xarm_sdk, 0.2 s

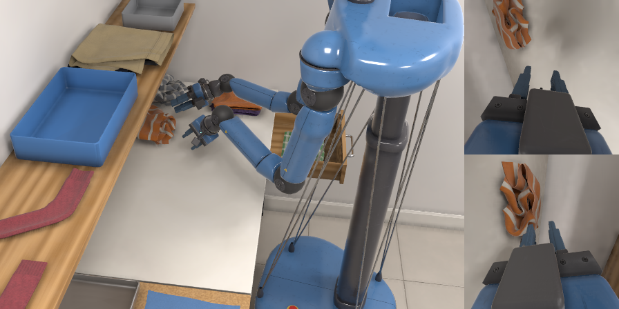R 682 -235 860, 82 44 -37, 24 33 91, 30. L 548 -36 862, 61 -24 -76, -71 27 -65, 43. Base. Camera -32 1510 2083, 21 -76 -62, -96 -28 2
right.set_servo_cartesian([681.9, -235.3, 860.4, 112.1, 9.3, 122.0])
right.set_gripper_position(267)
left.set_servo_cartesian([547.9, -35.9, 861.6, -139.2, -0.1, -111.3])
left.set_gripper_position(389)
base.move(0.0, 0.0, 0.0)

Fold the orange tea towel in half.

right.set_servo_cartesian([692.7, -228.0, 849.7, 112.1, 9.2, 121.8])
left.set_servo_cartesian([551.9, -36.8, 860.3, -139.7, 0.1, -111.3])
base.move(-0.2, 0.0, 0.0)
